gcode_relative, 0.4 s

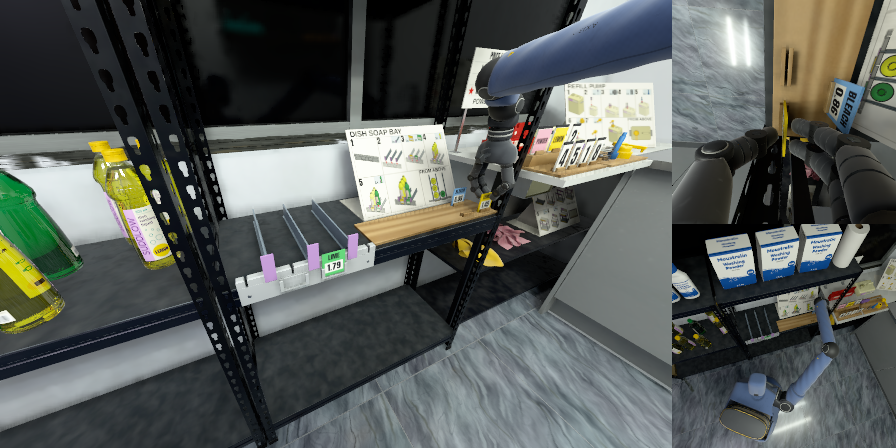R 955 -300 76, 12 -16 -98, 79 61 0, 15, tips 0 -20 177, 15 18 178, -15 18 178. Base. Head 14 29. Camera 144 19 348, 85 22 -48, 25 -97 0

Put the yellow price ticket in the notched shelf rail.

G91 G1 X0.0 Y0.0 Z0.0 A0.0 B0.0 C0.0 S4.7
M100 (thumb) 0.0 6.0 0.0
M100 (index) 0.0 -4.4 0.0
M100 (middle) 0.0 -4.1 0.0
